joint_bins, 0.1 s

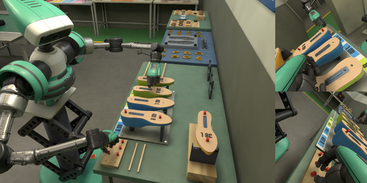R joints 30 66 -28 110 104 -73 -65, 405 -224 61, 1 7 -100, -1 100 7, 16, tips 15 31 124, 23 63 125, 7 62 126, -10 40 66, -21 39 59. L joints 78 50 -63 83 109 -83 -61, 529 196 153, -1 0 -100, 1 100 0, 13, tips 17 -27 107, 17 -66 108, 6 -43 74, -10 -40 66, -22 -39 59. Torso joints 235. Base. Camera 706 -804 802, -21 80 -56, 97 23 -3

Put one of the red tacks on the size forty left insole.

126 127 127 127 126 130 126 44 128 128 128 128 128 128 128 128 128 128 128 128 128 128 128 128 128 128 128 128 128 128 34 128 128 128 128 128 128 128 128 128 128 128 128 128 128 128 128 128 128 128
